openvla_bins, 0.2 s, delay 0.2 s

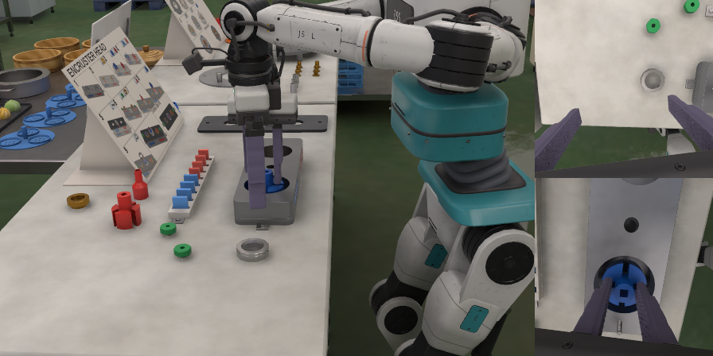R -2 -3 1404, 4 91 40, 99 2 -14, 35. L -20 6 1123, 4 91 40, -8 -40 91, 128. Base. Camera 633, -4 -91 -41

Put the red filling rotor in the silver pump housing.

125 105 131 128 128 128 70 128 128 128 128 128 128 255 128 128 128
